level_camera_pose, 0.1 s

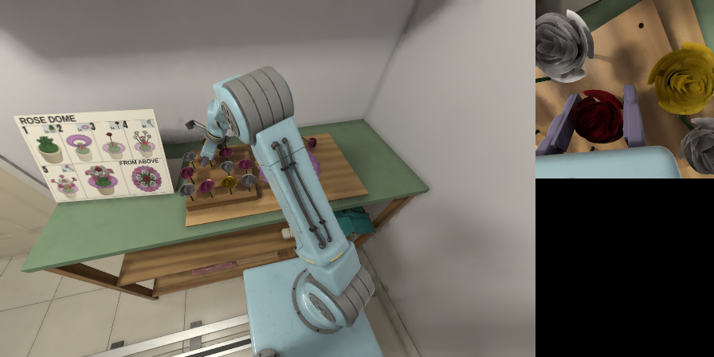R -232 501 538, -46 89 3, 7 0 100, 50. Camera 1369, 0 77 64, 100 0 0
R442625384454589503507500600050

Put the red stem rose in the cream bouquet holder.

R442624384454589503507500600041
